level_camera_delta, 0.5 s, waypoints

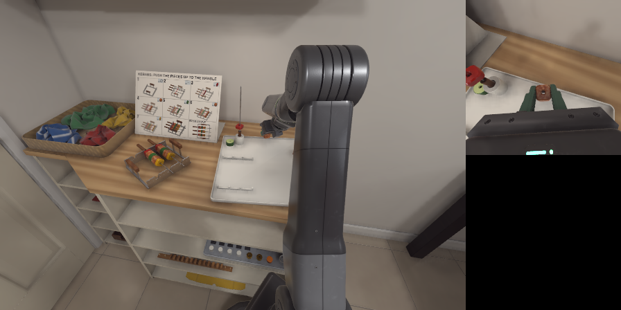R 154 493 769, -20 74 64, 95 0 30, 28. Base. Head 40 39. Camera 673, 0 63 78, 100 0 0

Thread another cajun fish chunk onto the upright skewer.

R477384499500472501494 B500500500 E500500
